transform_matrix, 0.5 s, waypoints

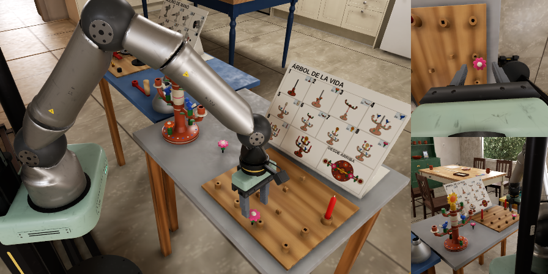R 560 -135 889, 7 -12 -99, -84 -54 0, 58. Base. Camera 372 -649 1514, 9 79 -60, 99 -12 -1
matrix: 0.532 -0.844 0.072 0.560 -0.836 -0.537 -0.116 -0.135 0.136 0.002 -0.991 0.889; gripper: 0.058
base: 0.000 0.000 0.000

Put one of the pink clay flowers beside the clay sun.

matrix: 0.531 -0.844 0.075 0.560 -0.836 -0.536 -0.118 -0.134 0.139 0.000 -0.990 0.878
